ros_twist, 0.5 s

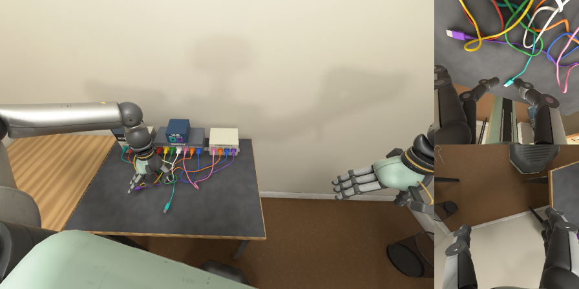R 424 -330 276, 0 0 -100, 0 100 0, 126, tips 0 -75 145, 23 74 147, 0 74 147, -23 74 147. L 390 344 93, -17 -10 -98, 54 -84 -1, 25, tips 0 22 145, 23 -101 131, 0 -21 147, -23 -102 129. Base. Camera 130 20 701, 64 17 -75, 25 -97 0

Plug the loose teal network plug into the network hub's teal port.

right_twist: {linear: {x: 0.000, y: -0.001, z: 0.000}, angular: {x: 0.00, y: 0.00, z: 0.00}}
right_gripper: {position: 0.126}
right_thumb: {thumb_x: 0.000, thumb_y: 0.000, thumb_z: 0.000}
right_index: {index_x: 0.000, index_y: 0.000, index_z: 0.000}
right_middle: {middle_x: 0.000, middle_y: 0.000, middle_z: 0.000}
right_ring: {ring_x: 0.000, ring_y: 0.000, ring_z: 0.000}
left_twist: {linear: {x: -0.051, y: -0.062, z: -0.045}, angular: {x: -0.01, y: -0.01, z: -0.90}}
left_gripper: {position: 0.025}
left_thumb: {thumb_x: 0.000, thumb_y: 0.000, thumb_z: 0.000}
left_index: {index_x: 0.000, index_y: 0.000, index_z: 0.000}
left_middle: {middle_x: 0.000, middle_y: 0.000, middle_z: 0.000}
left_ring: {ring_x: 0.000, ring_y: 0.000, ring_z: 0.000}
cmd_vel: {linear: {x: 0.000, y: 0.000}, angular: {z: 0.000}}
